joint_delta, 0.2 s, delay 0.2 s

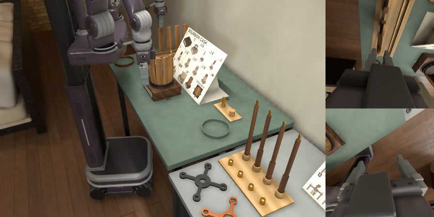R joints 48 4 20 123 0 33 -48, 249 -401 1109, 0 0 -100, 0 -100 0, 94. L joints 42 25 30 99 1 26 -24, 335 430 1006, 0 -1 -100, 31 -95 1, 24. Torso joints 830. Base. Camera 299 -1392 1684, 1 80 -60, 100 -4 -4

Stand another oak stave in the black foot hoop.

L498527514488501471501500 B500500500
